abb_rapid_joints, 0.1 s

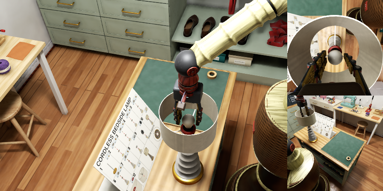R joints -28 -1 26 96 1 59 123, 477 243 390, -1 0 -100, -100 10 1, 57. Torso joints 307. Base. Camera 385 994 1383, 21 -63 -75, -97 -21 -9
MoveAbsJ [-28.2,-0.7,25.7,96.0,0.6,59.2,123.5], vmax, fine, tool0;
g_MoveTo 57.5;
Set_torso [307.2];
Set_base [0.0,0.0,0.0];

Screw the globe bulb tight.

MoveAbsJ [-28.2,-1.3,24.5,95.3,0.6,61.7,123.5], vmax, fine, tool0;
Set_base [0.0,0.1,0.0];
